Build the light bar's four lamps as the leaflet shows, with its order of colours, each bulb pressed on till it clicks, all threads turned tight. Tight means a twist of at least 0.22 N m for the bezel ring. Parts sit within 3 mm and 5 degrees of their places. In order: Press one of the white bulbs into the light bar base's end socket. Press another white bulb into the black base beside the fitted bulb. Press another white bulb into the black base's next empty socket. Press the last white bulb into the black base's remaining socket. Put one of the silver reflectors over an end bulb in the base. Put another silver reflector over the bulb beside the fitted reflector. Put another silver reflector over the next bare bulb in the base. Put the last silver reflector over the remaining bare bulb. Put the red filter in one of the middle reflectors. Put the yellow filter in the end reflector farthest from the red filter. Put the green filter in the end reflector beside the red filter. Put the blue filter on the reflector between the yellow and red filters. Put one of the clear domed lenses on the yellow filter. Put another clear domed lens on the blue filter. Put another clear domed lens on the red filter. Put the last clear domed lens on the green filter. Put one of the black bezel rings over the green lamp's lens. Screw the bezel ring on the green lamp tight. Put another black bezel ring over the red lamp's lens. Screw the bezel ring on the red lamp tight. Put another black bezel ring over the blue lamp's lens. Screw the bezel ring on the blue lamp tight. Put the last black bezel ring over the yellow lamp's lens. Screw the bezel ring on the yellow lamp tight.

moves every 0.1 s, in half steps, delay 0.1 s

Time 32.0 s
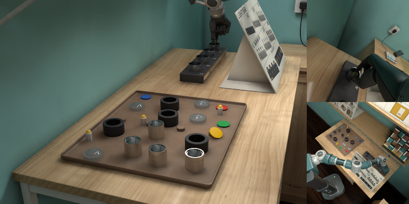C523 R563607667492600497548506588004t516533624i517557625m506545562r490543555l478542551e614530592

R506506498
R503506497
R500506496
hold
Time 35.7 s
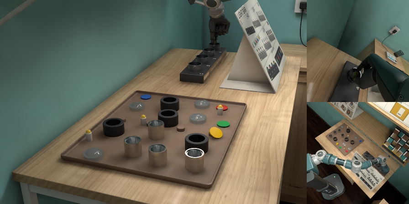C523 R562605667492600498548506588004t516533623i516558626m506545562r490543555l478542551e615529592

R501476493
R500488496
hold
hold
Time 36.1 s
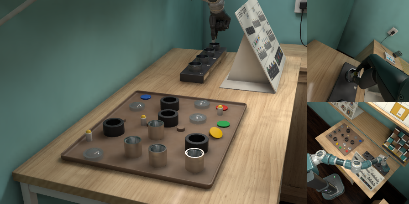C523 R562602667492600498548506588004t516533623i516558626m506545562r490543555l478542551e615527592

hold
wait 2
R501496493
hold
hold
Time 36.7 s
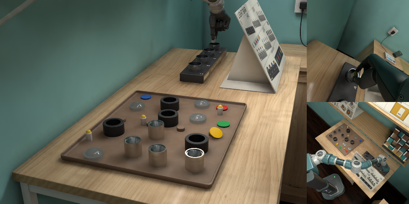C523 R562602667492600498548506588004t516533623i516558626m506545562r490543555l478542551e616527592

hold
R499504494506500493500
R499508494512500488500
R497510493515500485500
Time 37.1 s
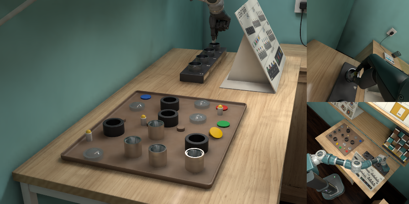C523 R562603667496600502548500588004t516533623i516558626m506545562r490543555l478542551e614527592

R498510494513500485500
R500514496509500492500e473508494
R503516497
R503512497
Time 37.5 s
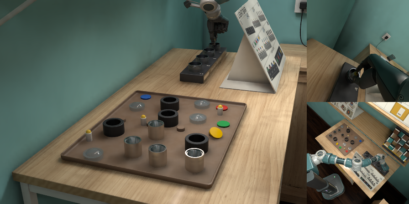C523 R562606667502600509548491587004t516533623i516558626m506545562r490543555l478542551e610527591

R503508497
R503508497
R505508496
R502508495
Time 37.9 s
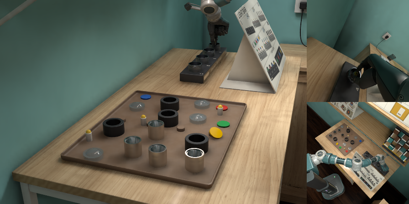C523 R563608667502600509548491587003t516533623i516558626m506545562r490543555l478542551e610528591

R499508494
hold
hold
hold
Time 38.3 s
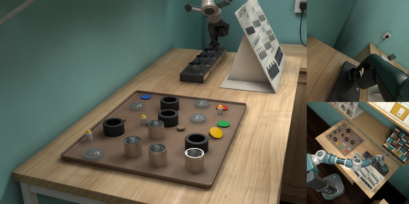C523 R563609667502600509548491587003t515534623i516558626m506545562r490543555l478542551e610529591

R499502494t502522492i504475488m500500501r500500501l501499501
R499506494t504530487i507467482
R499510494t504531486i506466481
R498516494
R497522493i507466481r500500499l500500499
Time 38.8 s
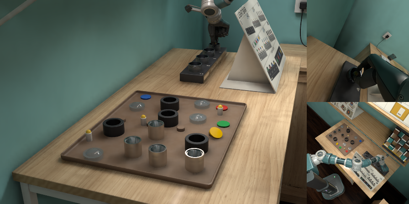C523 R563610667502600509548491587002t516535623i516558626m506545563r490543557l479541551e609530591

R497526493
R497526493
hold
R498516494
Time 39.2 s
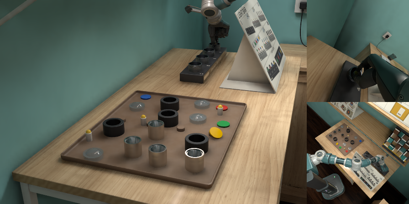C523 R563610667502600509548491587001t516536623i516559626m506545563r490543556l478541551e608532591

R498508494
R497498493
R497492493
R499490494
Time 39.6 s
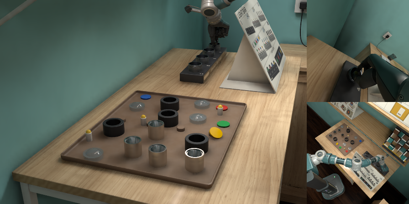C523 R563610667502600509548491587001t515536623i516559626m506545563r490543556l478541551e609530591

R499492494
hold
hold
R499492494
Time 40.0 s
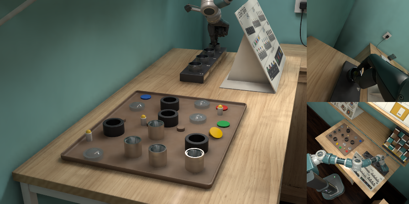C523 R563609667502600509548491587002t515535623i516558626m506545563r490543556l478541551e610529591

R500490496
R502490495
hold
R503498497t504531485i507467482m500500499
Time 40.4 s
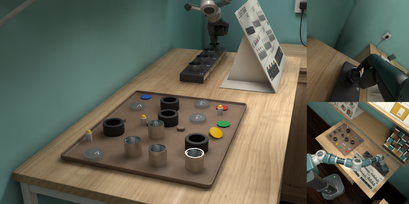C523 R562608667502600509548491587002t515535623i516558626m506545563r490543556l478541551e610528591

hold
hold
R500504496
R500508496
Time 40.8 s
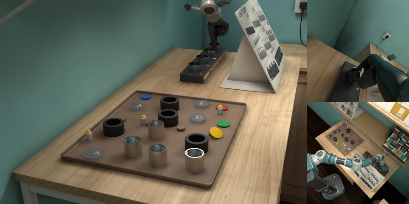C523 R562608667502600509548491587002t515535623i516558626m506545562r490543556l478541551e610529591

hold
hold
hold
Rt502516494i503482493
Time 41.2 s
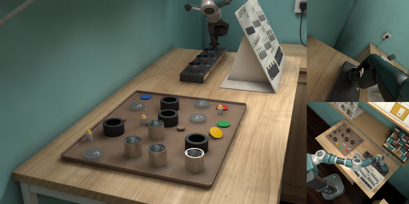C523 R562609667502600509548491587002t515535623i516558626m506545562r490543556l478541551e610529591

Rt500501500i500499500
R502506495t500499500i500501500
Rt500499500i500501500
Rt500498500i500501499
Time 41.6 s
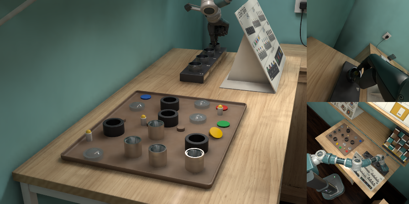C523 R563609667502600509548491587004t515534623i515561626m506545562r490543556l478541551e610530591

Rt500496500i500502499
Rt500491501i499507499m500499504r500499504l500499503
Rt500488502i499508500
Rt500486502i499508500m500499508r500498507l501498506
